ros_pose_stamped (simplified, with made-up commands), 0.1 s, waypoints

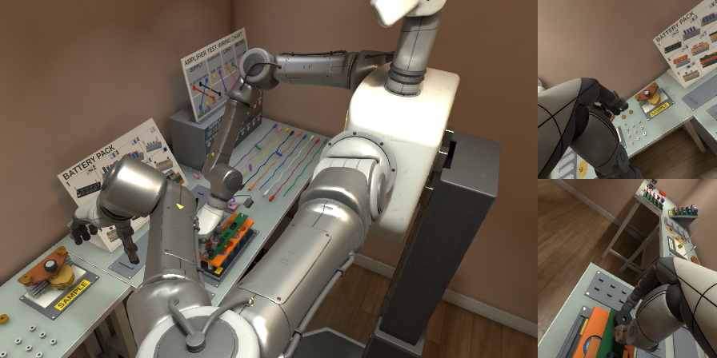R 460 96 100, 0 0 -100, 12 99 0, 11, tips 15 29 135, 17 65 135, 7 48 68, -11 46 60. L 465 401 423, 0 0 -100, -100 0 0, 104, tips 9 10 133, 25 -112 135, 7 -113 135, -11 -113 131. Base. Camera -19 739 1013, 33 -71 -62, -89 -46 5
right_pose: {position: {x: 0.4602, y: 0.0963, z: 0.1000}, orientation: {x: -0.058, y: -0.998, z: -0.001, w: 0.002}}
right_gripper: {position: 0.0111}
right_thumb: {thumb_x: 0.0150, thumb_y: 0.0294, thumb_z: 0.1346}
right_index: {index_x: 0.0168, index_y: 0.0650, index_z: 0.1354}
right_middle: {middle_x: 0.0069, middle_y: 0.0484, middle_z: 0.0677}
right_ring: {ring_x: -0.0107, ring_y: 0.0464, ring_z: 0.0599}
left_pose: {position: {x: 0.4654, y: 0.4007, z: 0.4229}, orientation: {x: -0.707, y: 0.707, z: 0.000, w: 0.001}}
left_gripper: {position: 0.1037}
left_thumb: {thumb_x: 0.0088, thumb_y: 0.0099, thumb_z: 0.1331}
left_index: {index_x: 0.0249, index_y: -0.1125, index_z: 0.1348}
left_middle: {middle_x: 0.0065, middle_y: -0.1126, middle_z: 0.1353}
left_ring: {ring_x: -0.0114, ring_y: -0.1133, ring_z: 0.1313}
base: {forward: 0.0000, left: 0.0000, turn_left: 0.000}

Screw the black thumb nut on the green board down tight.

right_pose: {position: {x: 0.4583, y: 0.0959, z: 0.0994}, orientation: {x: -0.141, y: -0.990, z: 0.003, w: -0.001}}
right_gripper: {position: 0.0000}
right_thumb: {thumb_x: 0.0164, thumb_y: 0.0494, thumb_z: 0.1293}
right_index: {index_x: 0.0201, index_y: 0.0489, index_z: 0.1297}
right_middle: {middle_x: 0.0068, middle_y: 0.0482, middle_z: 0.0678}
right_ring: {ring_x: -0.0106, ring_y: 0.0452, ring_z: 0.0610}
left_pose: {position: {x: 0.4640, y: 0.4020, z: 0.4233}, orientation: {x: -0.707, y: 0.707, z: 0.000, w: -0.001}}
base: {forward: -0.0001, left: 0.0007, turn_left: 0.001}
